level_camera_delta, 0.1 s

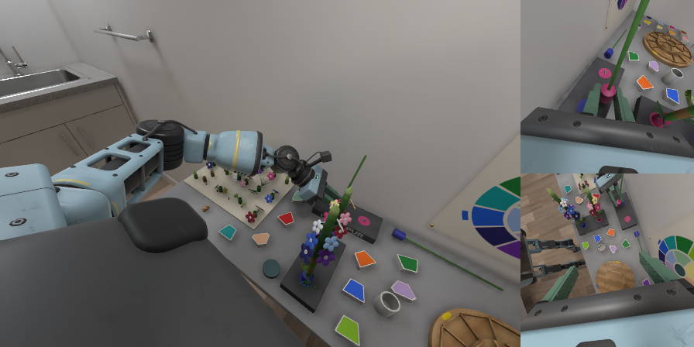R 366 133 103, -29 91 30, 71 -1 71, 110. L 229 451 367, 79 53 -31, -37 0 -93, 24. Base. Head 44 42. Camera 521, 0 67 74, 100 0 0

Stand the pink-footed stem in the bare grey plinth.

R500500500 L520500498498498494477 B500500500
